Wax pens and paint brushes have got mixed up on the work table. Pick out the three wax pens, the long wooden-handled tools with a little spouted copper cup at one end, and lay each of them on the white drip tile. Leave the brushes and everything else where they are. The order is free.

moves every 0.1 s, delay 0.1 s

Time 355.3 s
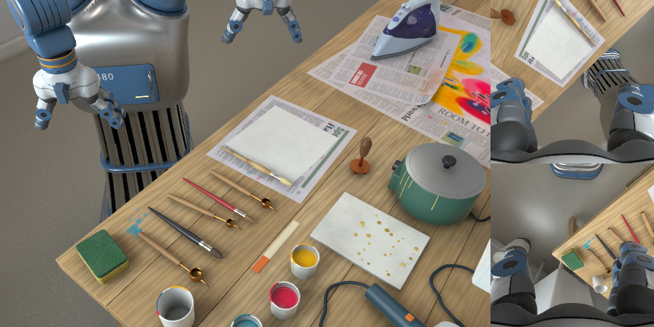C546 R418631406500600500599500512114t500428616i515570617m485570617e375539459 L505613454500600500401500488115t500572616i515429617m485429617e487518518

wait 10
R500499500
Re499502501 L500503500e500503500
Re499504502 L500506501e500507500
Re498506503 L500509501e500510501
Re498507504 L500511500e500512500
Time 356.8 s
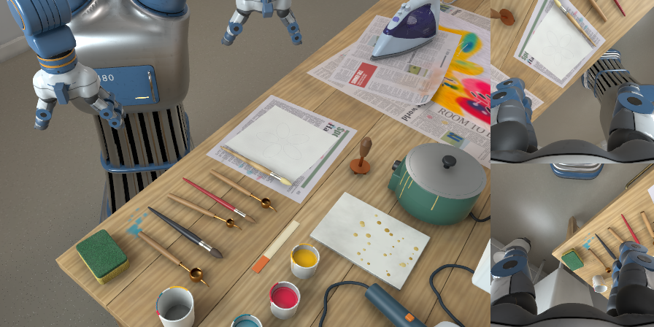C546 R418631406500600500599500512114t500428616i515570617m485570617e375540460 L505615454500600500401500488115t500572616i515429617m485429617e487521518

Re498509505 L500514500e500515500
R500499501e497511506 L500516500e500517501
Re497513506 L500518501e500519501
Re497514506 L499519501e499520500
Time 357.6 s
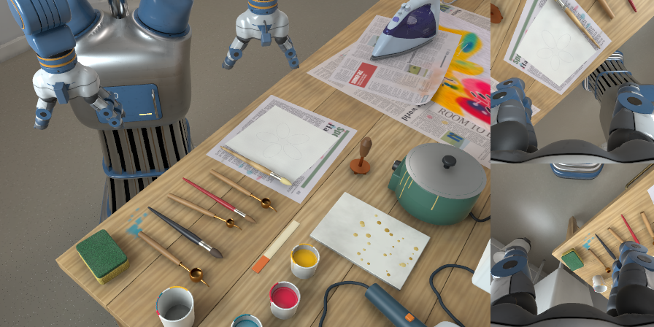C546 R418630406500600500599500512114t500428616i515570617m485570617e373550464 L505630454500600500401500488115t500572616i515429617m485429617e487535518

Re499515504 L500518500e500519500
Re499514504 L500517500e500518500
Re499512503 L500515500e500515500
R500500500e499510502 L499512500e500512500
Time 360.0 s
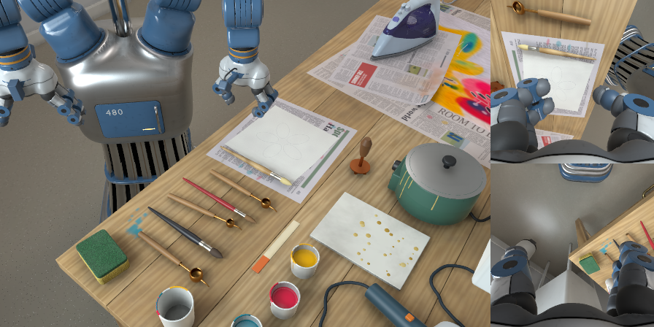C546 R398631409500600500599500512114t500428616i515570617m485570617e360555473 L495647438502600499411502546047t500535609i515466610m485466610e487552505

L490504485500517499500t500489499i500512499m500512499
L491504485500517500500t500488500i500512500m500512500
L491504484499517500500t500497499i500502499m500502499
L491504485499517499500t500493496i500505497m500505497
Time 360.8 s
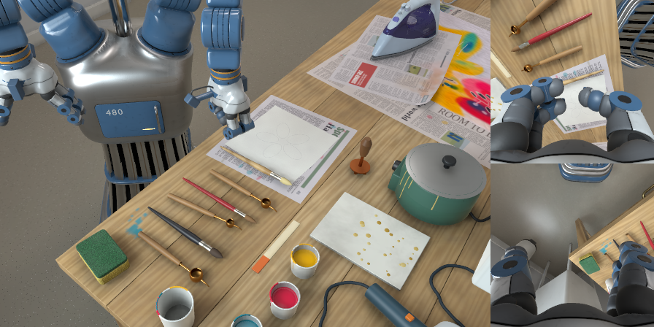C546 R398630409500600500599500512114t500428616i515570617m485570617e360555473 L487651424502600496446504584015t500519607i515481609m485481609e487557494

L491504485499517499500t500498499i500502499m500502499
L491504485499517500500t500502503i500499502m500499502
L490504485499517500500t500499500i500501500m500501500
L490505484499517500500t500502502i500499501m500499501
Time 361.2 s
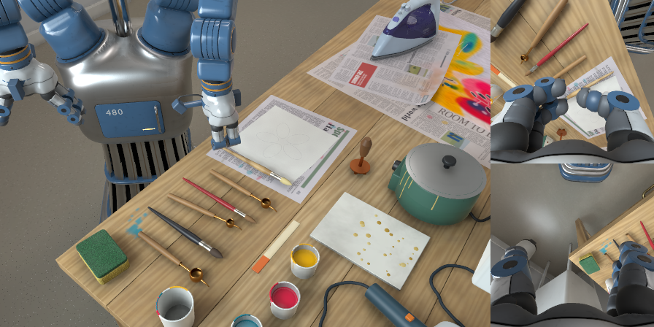C546 R398630409500600500599500512114t500428616i515570617m485570617e360555473 L482653417501600495473505596011t500517607i515483608m485483608e487562487

L490505484499517500500i500500501m500500501
L491506485499517500500
L491508485499517500500
L491510485499517500500
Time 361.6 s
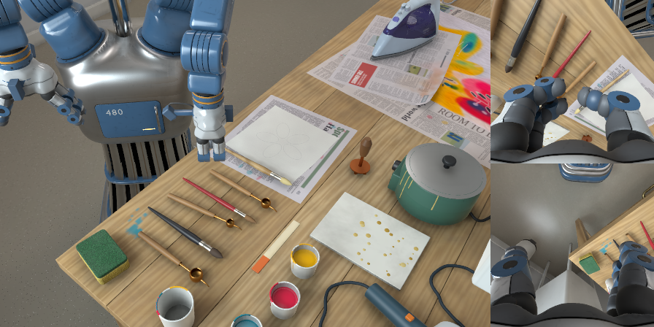C546 R398630409500600500599500512114t500428616i515570617m485570617e360555473 L478655411500600494496506600012t500518608i515483609m485483609e487565483

L490511485499517500500
L490513485499517500500
L491515485499517500500
L491518485499516500500
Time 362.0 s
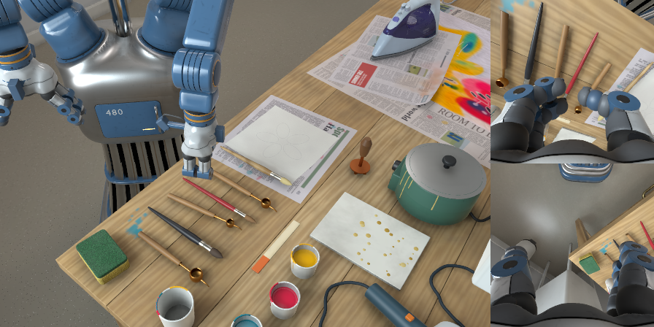C546 R398630409500600500599500512114t500428616i515570617m485570617e360555473 L474661404498600493523507597013t500518608i515483609m485483609e487571477

L492521486500515500500
L493521488500513500500
L494520491499510500500
L496516494499507500500
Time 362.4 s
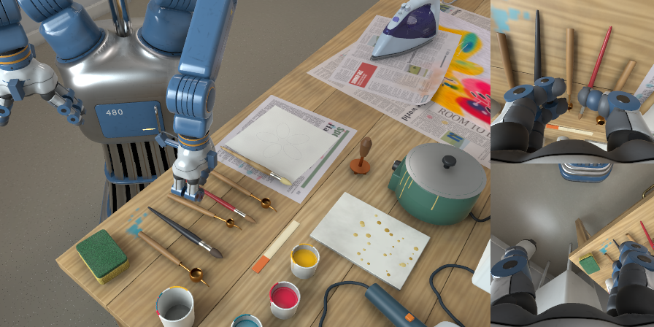C546 R398630409500600500599500512114t500428616i515570617m485570617e360555473 L470671397497600493544507589013t500518608i515483609m485483609e486581468

L497511496499505500500e503511495
L498505498
L500501500500501500500
hold
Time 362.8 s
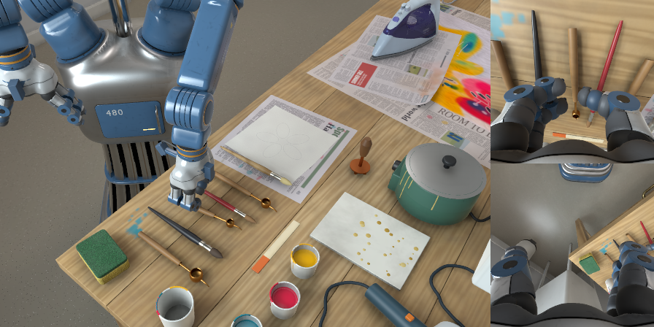C546 R398631409500600500599500512114t500428616i515570617m485570617e360555473 L470674396496600493548508587013t500518608i515483609m485483609e487584467

hold
L502506498
L503513497
L503517498
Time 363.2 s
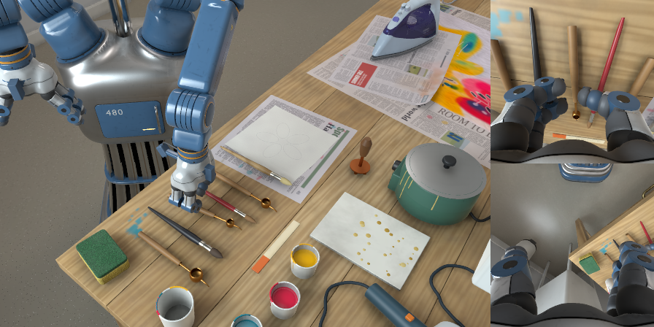C546 R398630409500600500599500512114t500428616i515570617m485570617e360555473 L470676396496600493549508587013t500518608i515483609m485483609e487585467

L502515499
L500513500
L500511500
L500509500
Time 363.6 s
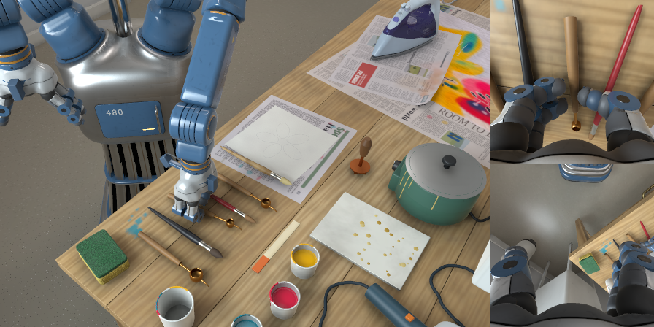C546 R398630409500600500599500512114t500428616i515570617m485570617e360555473 L471683395496600493549508587013t500518608i515483609m485483609e487589464

L500507500
hold
L499504500
hold
Lt500501502
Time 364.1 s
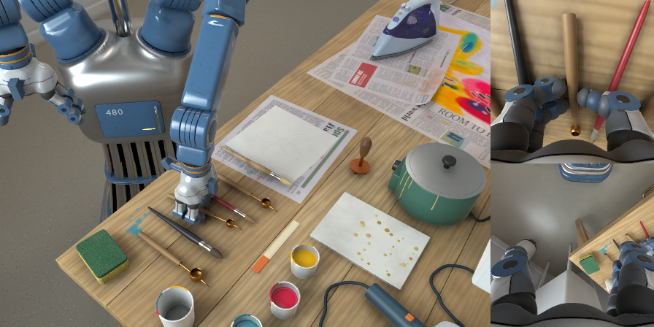C546 R398630409500600500599500512114t500428616i515570617m485570617e360555473 L471684395497600493549508587011t500517606i515483609m485483609e487590464

L499504500
L499508500t500502503
L499511500
L499511499
L499511499500500501500t500501504i500503500m500503500
Lt500499503i500506501m500506501
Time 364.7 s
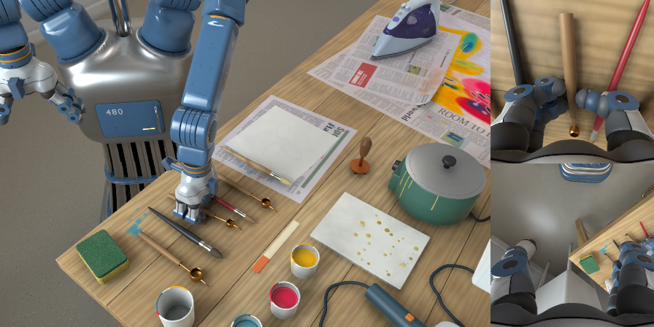C546 R398630409500600500599500512114t500428616i515570617m485570617e360555473 L471685395497600493548507587009t500515605i515484609m485484610e487591464

Lt500499503i500506502m500506502
Lt500502502i500502499m500502499
Lt500496497i500505495m500505495
Lt500491493i500508491m500508491
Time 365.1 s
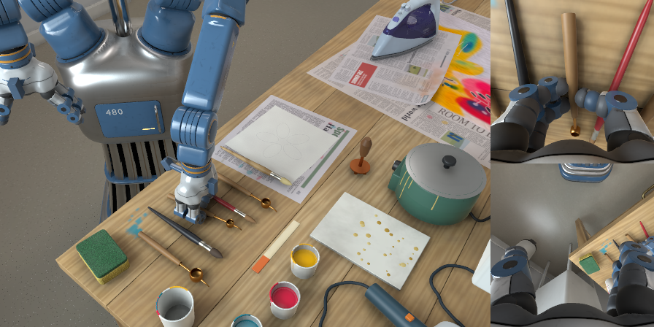C546 R398630409500600500599500512114t500428616i515570617m485570617e360555473 L471685395496600493548508587006t500515606i515487610m485487610e487591464

L499509500t500490493i500510491m500510491
L500503501
L500496502i500510493m500510493
L500488501
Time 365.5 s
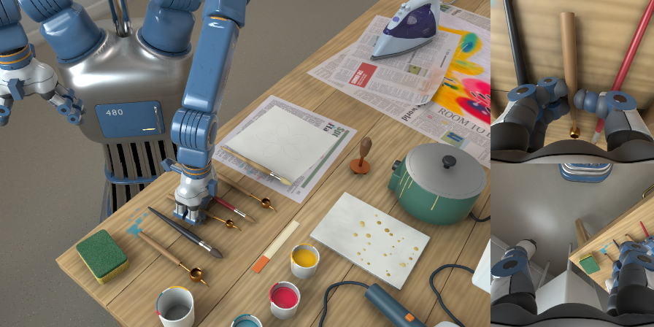C546 R398631409500600500599500512114t500428616i515570617m485570617e360555473 L471685395496600493548508587004t500513604i515487608m485487608e487591463

L499482500
L499482501
L500485501
L501490500
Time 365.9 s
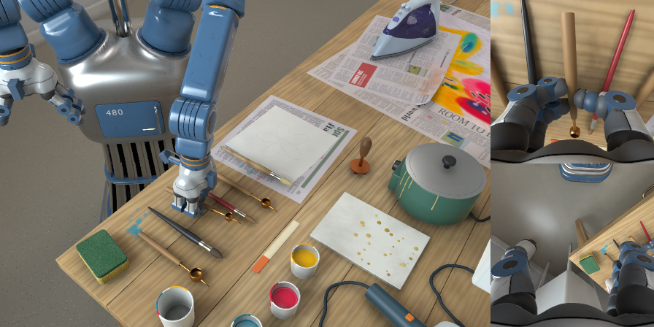C546 R398630409500600500599500512114t500428616i515570617m485570617e360555473 L471678395496600493548508587004t500513604i515487609m485487609e487588465

hold
hold
hold
L500492500
L502483500
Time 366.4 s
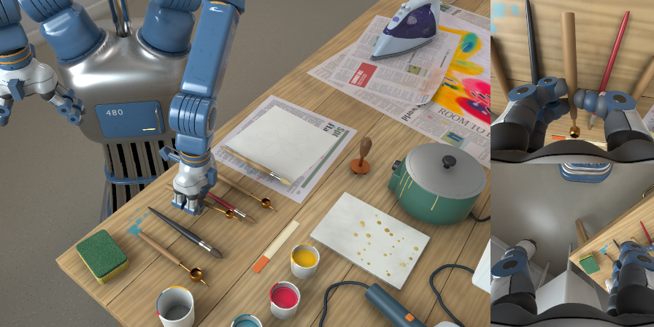C546 R398630409500600500599500512114t500428616i515570617m485570617e360555473 L471677395496600493548508587004t500513604i515487609m485487609e487586466

L508476498499501499500
L518475496498501498500
L533481493496502497500
L546489490495503495500
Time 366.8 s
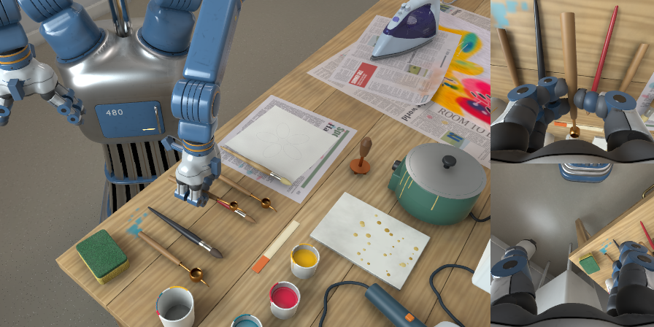C546 R398630409500600500599500512114t500428616i515570617m485570617e360555473 L477667394498600491550509586004t500513604i515487609m485487609e489582469

L552495488494503494500
L553499488494503495500
L553500488494503495500
L554500487494504494500
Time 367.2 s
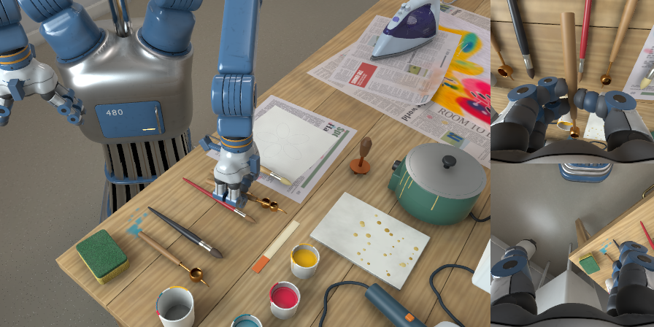C546 R398630409500600500599500512114t500428616i515570617m485570617e360555473 L496665389504599483554512583004t500513604i515487609m485487609e493585471

L553500487494504494500
L553500488493503495500
L553500488493503495500
L553501488494504494500
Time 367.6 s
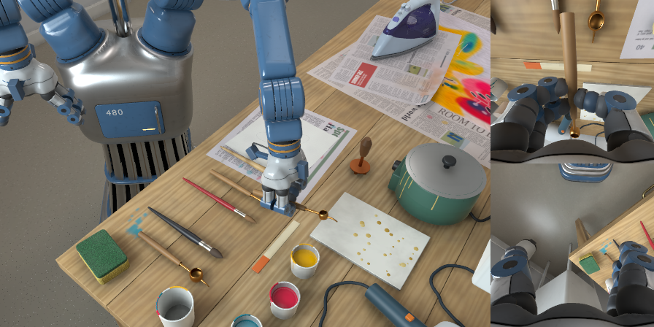C546 R398630409500600500599500512114t500428616i515570617m485570617e360555473 L520665383511596474559515579004t500513604i515487609m485487609e499592471

L548507489494504495500
R500500500 L540515490495503496500
L526522494497501497500
L512526497498501498500
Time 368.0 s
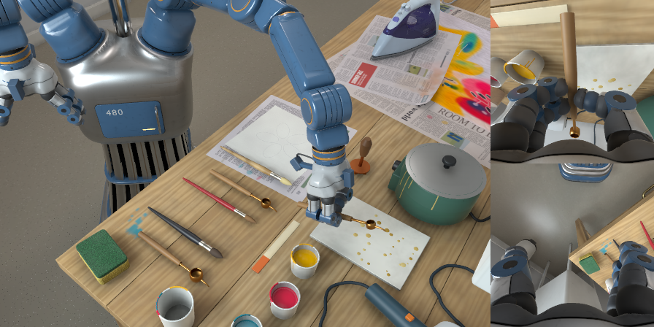C546 R398630409500600500599500512114t500428616i515570617m485570617e360555473 L541668379515593466565517574004t500513604i515487609m485487609e502607467

L504522499
L500516500t500493495i500508495m500508495
L499512500t500497498i500503498m500503498
L499510500t500501500i500499500m500499500
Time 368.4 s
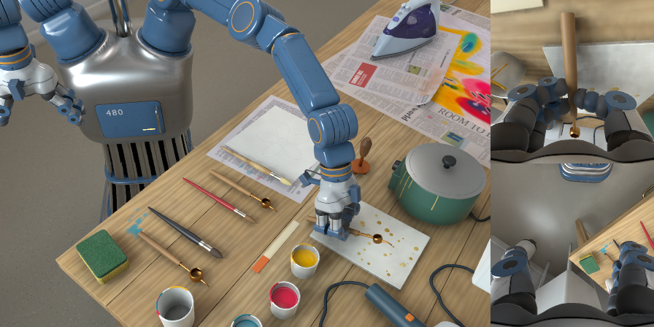C546 R398630409500600500599500512114t500428616i515570617m485570617e360555473 L544678378516592464566517573004t500513605i515487609m485487609e502615466

L500506500t500502500i500498500m500498500
L500502500t500503500i500497500m500497500
Lt500504501i500495500m500495500
Lt500504503i500495501
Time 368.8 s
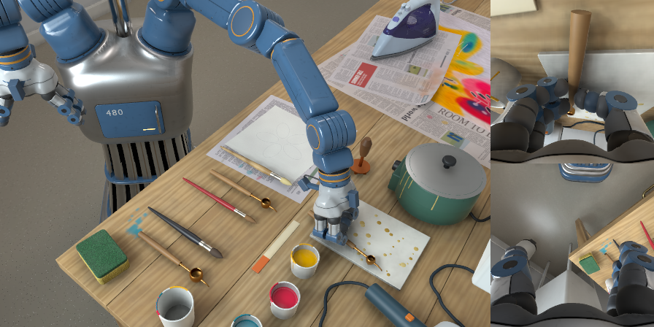C546 R398631409500600500599500512114t500428616i515570617m485570617e360555473 L544681378517592464566517573006t500514604i515486608m485486609e502617466

Lt500504503m500496501
hold
hold
Lt500502501
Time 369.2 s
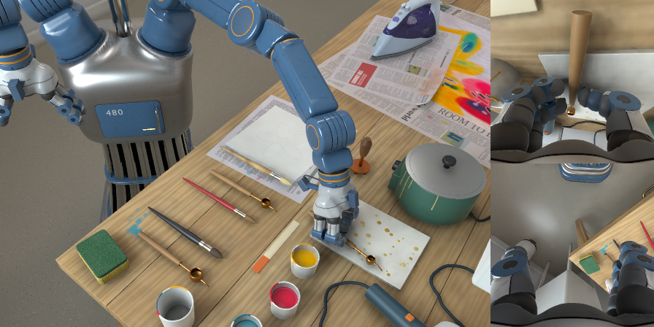C546 R398631409500600500599500512114t500428616i515570617m485570617e360555473 L544681378517592464566517573015t500519607i515482609m485481609e502617466

hold
L500499501
hold
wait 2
L500493500
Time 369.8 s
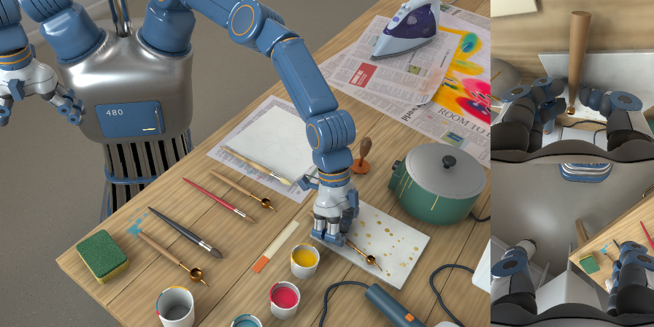C546 R398631409500600500599500512114t500428616i515570617m485570617e360555473 L544681378517592464566517573016t500520608i515481609m485481609e502616466

L500485500t500498500i500502500m500502500
L497476500t500498499i500501499m500502499
L492471500500500501500t500498500i500502500m500502500
L479471498502499502500t500498499i500502499m500502499
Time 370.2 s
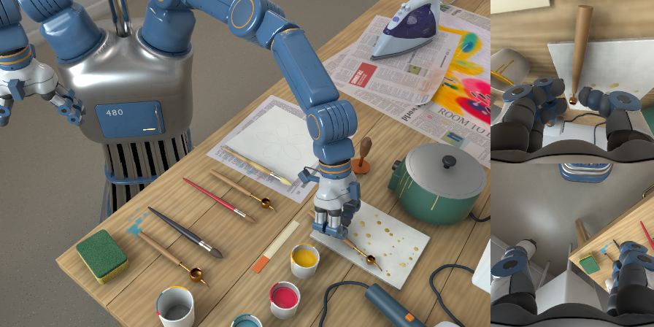C546 R398631409500600500599500512114t500428616i515570617m485570617e360555473 L543672378516592464566517573014t500519607i515482609m485483609e502610467

L466475496503499503500t500500501i500501500m500501500
L456485495504500504500e490481498
L452494495504500505500i500500501e490487497
L451499495504500504500e487490494
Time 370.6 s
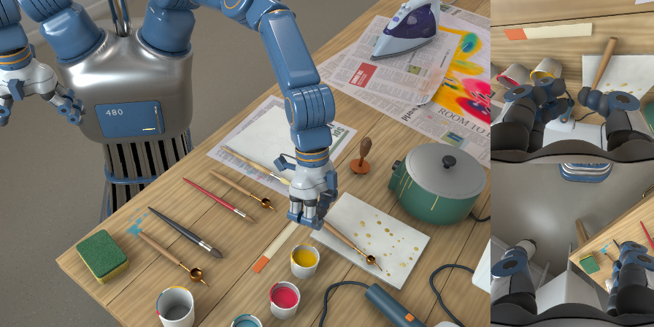C546 R398630409500600500599500512114t500428616i515570617m485570617e360555473 L528665376512594468564517575012t500518608i515483609m485483609e499603466

L451500495504500504500
L450500495505499505500
L450499494504499505500
L450500494504500504500
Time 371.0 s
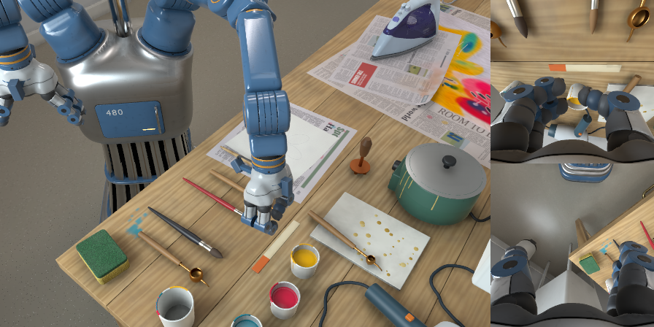C546 R398631409500600500599500512114t500428616i515570617m485570617e360555473 L506665373506597475563516576013t500519608i515483610m485483609e492599463

L451500495504500504500
L451499495504500505500
L451499495504500505500
L451500494504500504500
